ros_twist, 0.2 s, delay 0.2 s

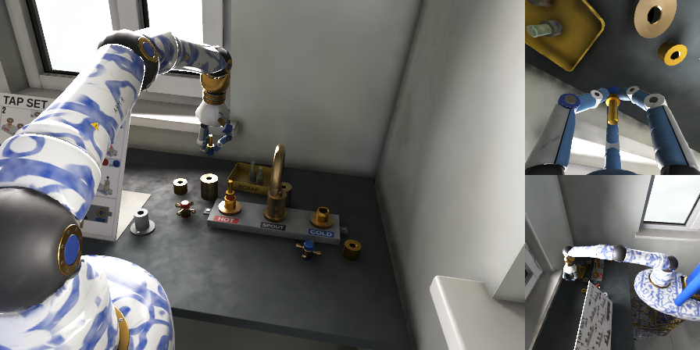R 705 177 98, 9 14 -99, -42 90 9, 15, tips 0 -15 146, 14 8 146, -14 8 146. Base. Camera -78 -299 564, 79 32 -52, 40 -91 6

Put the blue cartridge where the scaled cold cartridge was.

twist: {linear: {x: 0.003, y: -0.240, z: 0.024}, angular: {x: 0.00, y: 0.00, z: 0.00}}
gripper: {position: 0.000}
thumb: {thumb_x: 0.000, thumb_y: 0.000, thumb_z: 0.000}
index: {index_x: 0.000, index_y: 0.000, index_z: 0.000}
middle: {middle_x: 0.000, middle_y: 0.000, middle_z: 0.000}
cmd_vel: {linear: {x: 0.000, y: 0.000}, angular: {z: 0.00}}
